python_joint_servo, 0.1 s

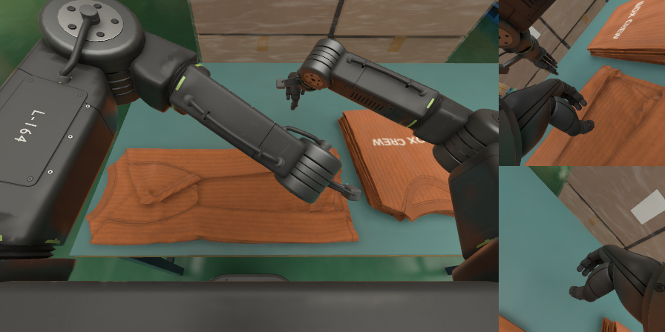R joints 72 36 -74 94 46 -72 54, 612 -119 114, -1 0 -100, 100 9 -1, 29, tips 12 19 105, 18 60 105, 3 60 105, -11 60 102, -23 62 92. L joints 100 -1 -108 119 54 -81 113, 366 -113 117, 0 -1 -100, -97 26 0, 28, tips 13 -19 104, 17 -59 105, 3 -60 105, -11 -60 102, -23 -62 92. Torso joints 691. Base. Head 0 58. Camera 127 5 546, 52 0 -85, 0 -100 0
right.servo_j([1.249, 0.628, -1.299, 1.645, 0.810, -1.256, 0.942])
right.gripper.move(0.029)
right.move_thumb(0.012, 0.019, 0.105)
right.move_index(0.018, 0.060, 0.105)
right.move_middle(0.003, 0.060, 0.105)
right.move_ring(-0.011, 0.060, 0.102)
right.move_little(-0.023, 0.062, 0.092)
left.servo_j([1.751, -0.021, -1.878, 2.073, 0.944, -1.421, 1.968])
left.gripper.move(0.028)
left.move_thumb(0.013, -0.019, 0.104)
left.move_index(0.017, -0.059, 0.105)
left.move_middle(0.003, -0.060, 0.105)
left.move_ring(-0.011, -0.060, 0.102)
left.move_little(-0.023, -0.062, 0.092)
torso.move(0.691)
base.move(0.000, 0.000, 0.000)
head.move(0.000, 1.013)

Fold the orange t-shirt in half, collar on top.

right.servo_j([1.251, 0.623, -1.301, 1.639, 0.815, -1.262, 0.938])
right.gripper.move(0.028)
right.move_thumb(0.013, 0.018, 0.105)
right.move_little(-0.023, 0.063, 0.092)
left.servo_j([1.751, -0.019, -1.879, 2.071, 0.944, -1.419, 1.966])
left.move_little(-0.023, -0.063, 0.092)
base.move(-0.031, -0.038, 0.000)
